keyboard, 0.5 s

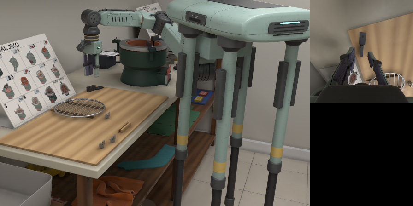R -267 511 1756, 1 100 0, 82 0 -57, 36. Base. Camera 606, 1 35 94, 100 -3 0

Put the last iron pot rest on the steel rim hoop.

> a5 f11 s7 e3
